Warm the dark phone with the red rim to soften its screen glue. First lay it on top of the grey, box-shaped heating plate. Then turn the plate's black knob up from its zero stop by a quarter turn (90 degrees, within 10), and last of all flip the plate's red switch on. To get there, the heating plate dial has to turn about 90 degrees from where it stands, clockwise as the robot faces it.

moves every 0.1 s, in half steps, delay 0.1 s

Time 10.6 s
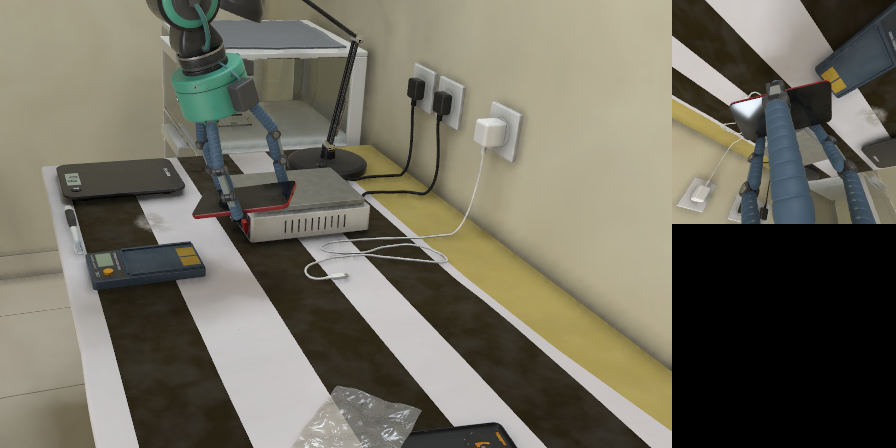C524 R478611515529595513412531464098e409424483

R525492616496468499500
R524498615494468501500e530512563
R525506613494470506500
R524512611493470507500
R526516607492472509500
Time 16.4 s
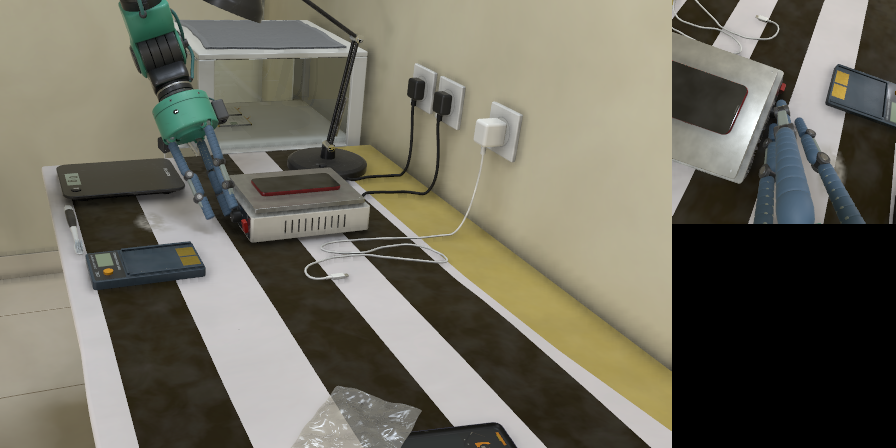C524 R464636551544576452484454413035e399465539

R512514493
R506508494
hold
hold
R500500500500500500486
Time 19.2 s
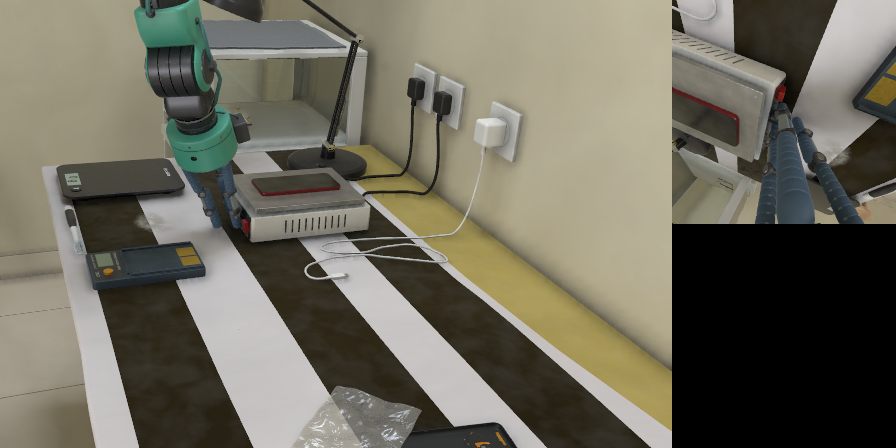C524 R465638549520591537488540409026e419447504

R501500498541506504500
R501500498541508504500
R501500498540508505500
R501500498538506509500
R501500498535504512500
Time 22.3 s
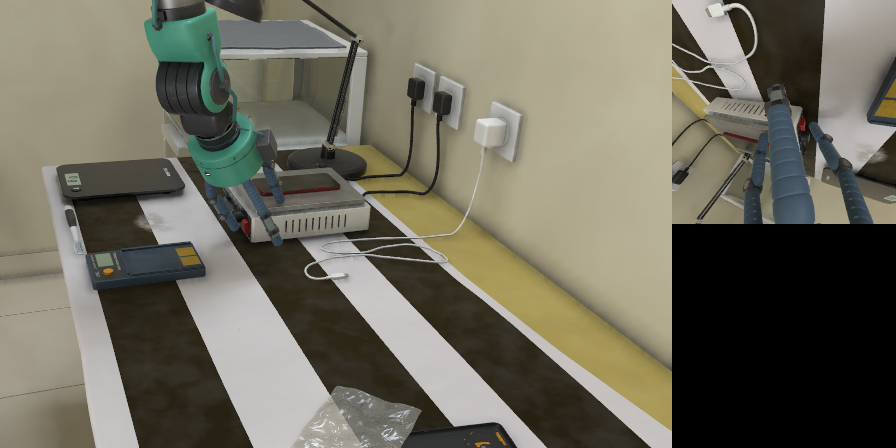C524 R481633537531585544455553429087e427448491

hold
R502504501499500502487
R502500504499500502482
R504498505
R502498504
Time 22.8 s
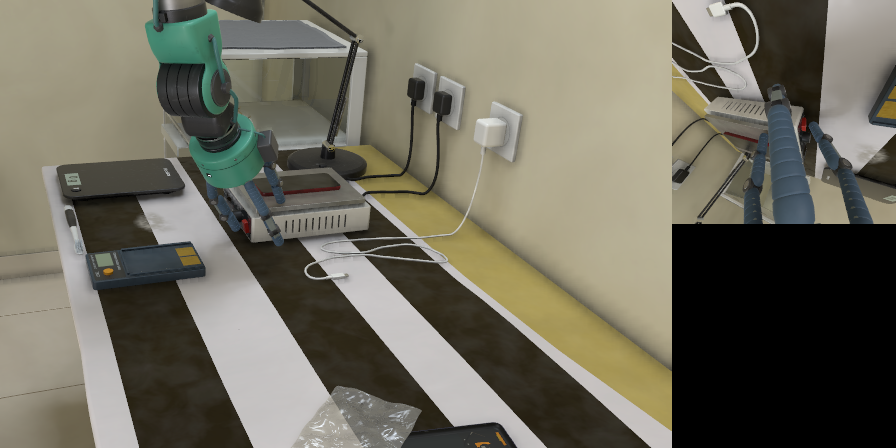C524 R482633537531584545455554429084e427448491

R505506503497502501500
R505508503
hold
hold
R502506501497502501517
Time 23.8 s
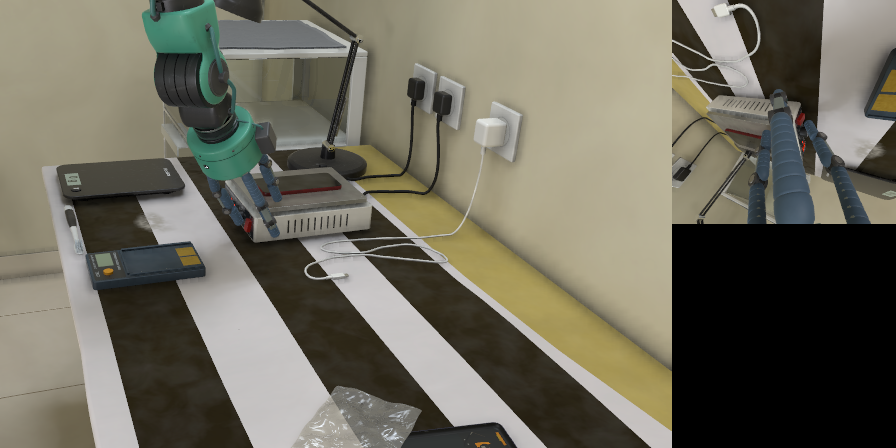C524 R480629536531585544455553429076e425444490

R451406479497498505500
R452408482496496507504
R460420485496498507500
R466434486497498508500
R478458490e481454489
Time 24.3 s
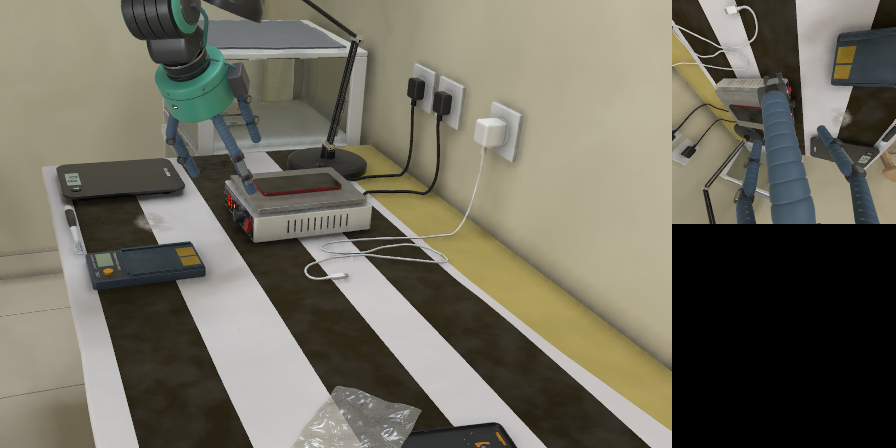C524 R468605531527587541454549426113e412417484

R487474494498498503500e484476492
R492486497499498502500
R499494502499498502503
R500502500500500500503
R500500500500500500503
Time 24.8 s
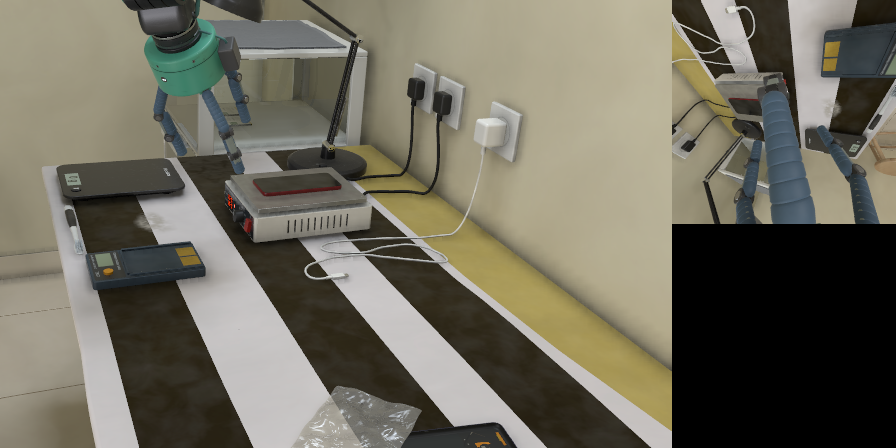C524 R465600530525588541453547425113e410414483

R498500499500500500503
hold
hold
hold
hold
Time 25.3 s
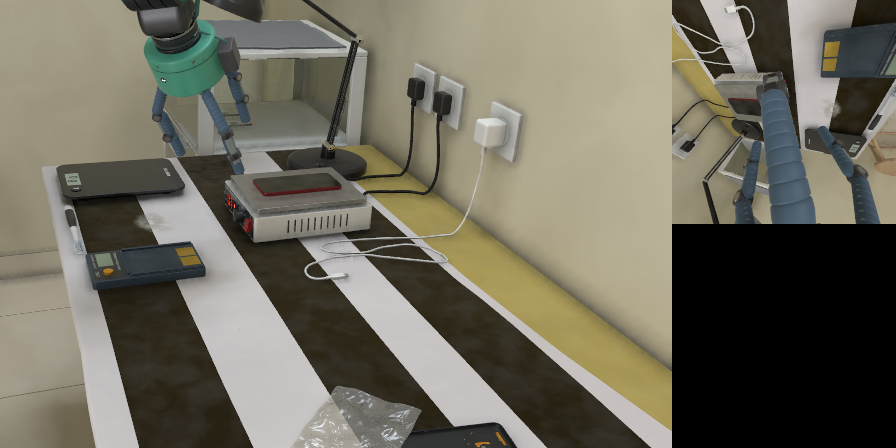C524 R465600530525588541453548425116e409414483

hold
hold
hold
hold
hold
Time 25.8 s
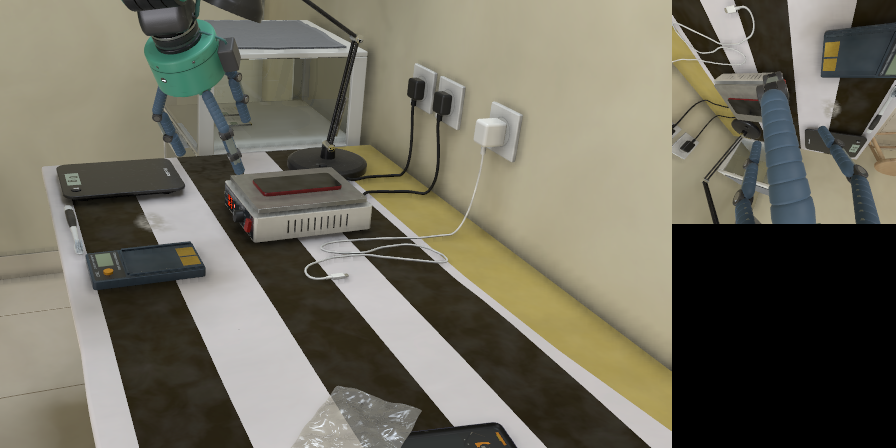C524 R465600530525588541453547425116e409414483

hold
hold
hold
hold
hold
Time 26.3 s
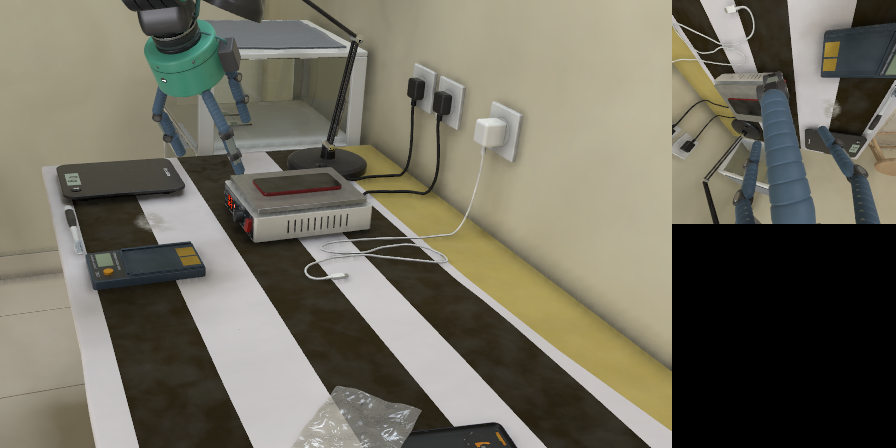C524 R465600530525588541453547425116e409414483

hold
hold
hold
hold
hold
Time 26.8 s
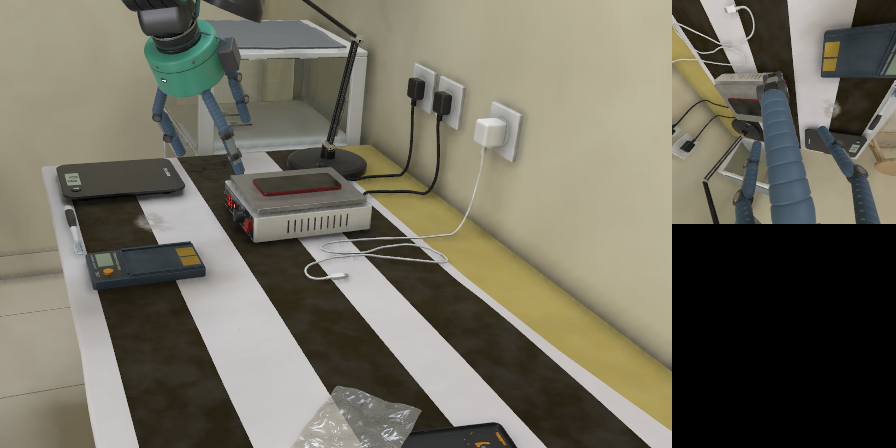C524 R465600530525588541453547425116e409414483

done
